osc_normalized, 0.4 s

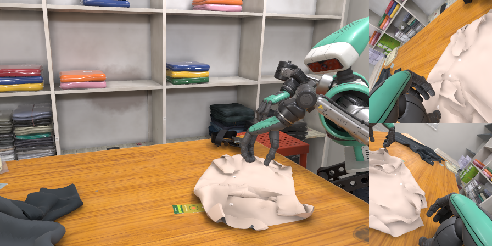R 364 170 143, 6 22 -97, 72 66 20, 40, tips 15 19 125, 21 74 126, -1 74 128, -13 75 121, -27 77 109. L 330 550 134, 4 20 -98, -97 25 1, 29, tips 15 -25 124, 21 -69 125, 4 -69 125, -13 -70 122, -28 -71 109. Camera 172 1434 484, 39 -88 -27, -91 -41 1

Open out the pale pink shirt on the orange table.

[0.031, -0.035, 0.036, -0.018, -0.044, 0.048, 0.16, 0.000, 0.000, 0.000, 0.000, 0.000, 0.000, 0.000, 0.000, 0.000, 0.000, 0.000, 0.000, 0.000, 0.000, 0.000, 0.139, -0.033, 0.010, 0.012, -0.009, 0.337, 0.40, 0.000, 0.000, 0.000, 0.000, 0.000, 0.000, 0.000, 0.000, 0.000, 0.000, 0.000, 0.000, 0.000, 0.000, 0.000]
